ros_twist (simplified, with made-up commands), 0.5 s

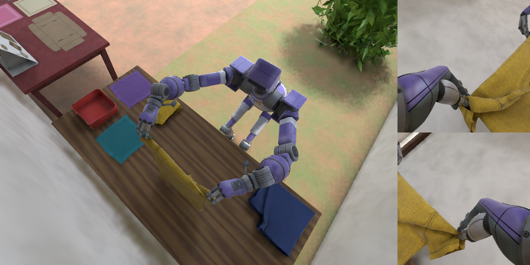R 804 -215 362, 67 23 -70, 61 35 70, 0, tips 14 42 125, 22 52 126, 1 51 125, -12 47 121. L 806 174 361, 66 -26 -70, -58 41 -70, 0, tips 14 -43 125, 23 -54 127, 4 -53 126, -13 -47 122. Base. Camera 968 188 1196, -37 -26 -89, -67 74 6

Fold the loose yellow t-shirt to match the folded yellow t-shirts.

right_twist: {linear: {x: 0.000, y: 0.000, z: 0.000}, angular: {x: 0.00, y: 0.00, z: 0.00}}
right_gripper: {position: 0.000}
right_thumb: {thumb_x: 0.000, thumb_y: 0.000, thumb_z: 0.000}
right_index: {index_x: 0.000, index_y: 0.000, index_z: 0.000}
right_middle: {middle_x: 0.000, middle_y: 0.000, middle_z: 0.000}
right_ring: {ring_x: 0.000, ring_y: 0.000, ring_z: 0.000}
left_twist: {linear: {x: 0.000, y: -0.001, z: -0.001}, angular: {x: 0.00, y: 0.00, z: 0.00}}
left_gripper: {position: 0.000}
left_thumb: {thumb_x: 0.000, thumb_y: 0.000, thumb_z: 0.000}
left_index: {index_x: 0.000, index_y: 0.000, index_z: 0.000}
left_middle: {middle_x: 0.000, middle_y: 0.000, middle_z: 0.000}
left_ring: {ring_x: 0.000, ring_y: 0.000, ring_z: 0.000}
cmd_vel: {linear: {x: 0.000, y: 0.000}, angular: {z: 0.000}}
